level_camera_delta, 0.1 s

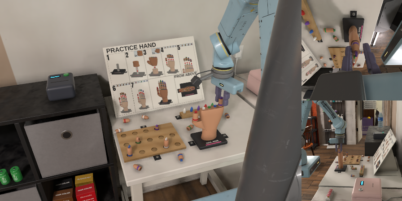R 221 440 737, 2 100 -1, 50 -2 -87, 23. Base. Camera 608, -2 51 86, 100 3 0

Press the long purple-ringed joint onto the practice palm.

R499491501 B500500500
